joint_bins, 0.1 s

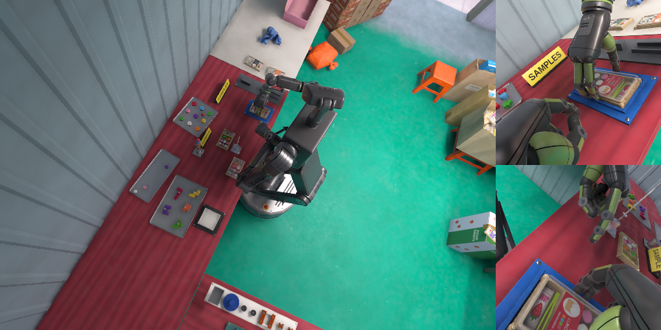R joints 13 41 -24 110 78 -86 -66, 337 -178 31, 1 2 -100, -17 99 1, 74, tips 15 2 124, 24 91 125, 6 91 125, -10 40 63, -22 39 57. L joints 18 24 -81 138 -12 -87 68, 232 -41 63, 2 -25 -97, -93 35 -10, 0, tips 32 -78 95, 28 -110 122, 6 -40 64, -10 -37 59, -22 -38 54. Torso joints 457. Base. Camera 52 843 1761, 7 -35 -93, -82 -55 14

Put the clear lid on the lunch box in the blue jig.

128 128 128 128 128 128 128 187 128 126 128 128 128 128 128 128 128 128 128 128 128 128 128 128 128 128 128 128 128 128 0 128 128 128 128 128 128 128 128 128 128 128 128 128 128 128 128 128 128 128
